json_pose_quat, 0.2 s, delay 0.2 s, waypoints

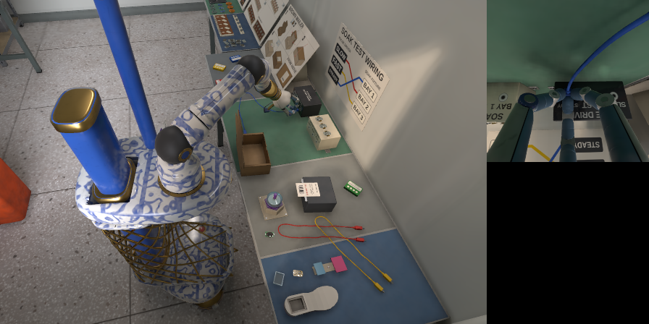R 551 480 842, 70 15 -70, 17 91 37, 3, tips 0 -13 146, 11 7 146, -3 2 141. Base. Camera 208 -567 1808, 6 60 -80, 100 -5 4
{"arm": {"position": [0.551, 0.480, 0.842], "rotation": [0.362, 0.153, 0.908, 0.144], "gripper": 0.003, "thumb": [0.000, -0.013, 0.146], "index": [0.011, 0.007, 0.146], "middle": [-0.003, 0.002, 0.141]}, "base": [0.000, 0.000, 0.000]}

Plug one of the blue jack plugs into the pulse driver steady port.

{"arm": {"position": [0.557, 0.481, 0.843], "rotation": [0.362, 0.153, 0.908, 0.145], "gripper": 0.000, "thumb": [0.001, -0.001, 0.139], "index": [-0.001, -0.008, 0.136], "middle": [-0.002, 0.001, 0.141]}}
